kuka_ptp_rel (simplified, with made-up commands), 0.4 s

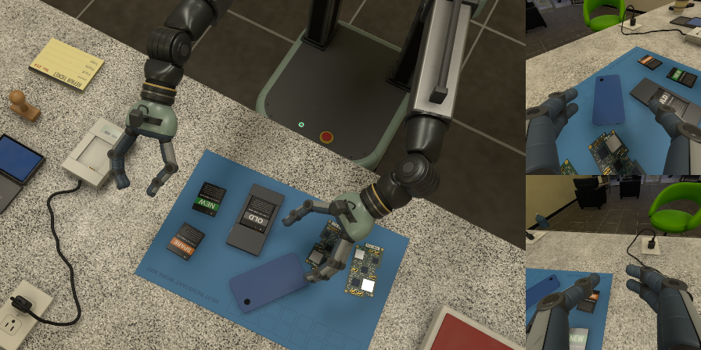R joints -3 92 229 18 -34 71, 902 -83 166, 83 22 -51, 23 -97 -3, 36, tips 0 -27 146, 12 25 146, -12 26 146. L joints 15 86 220 51 -55 13, 832 216 89, 68 -48 -56, -64 -76 -12, 100, tips 0 59 145, 12 -58 147, -12 -58 146. Torso joints 670. Camera 1165 290 1117, -37 -18 -91, -50 87 3

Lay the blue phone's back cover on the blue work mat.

R: GRIP(36.0)
L: PTP_REL {A1 0.35, A2 0.54, A3 -9.1, A4 -0.15, A5 -0.62, A6 0.23}
L: GRIP(100.7)
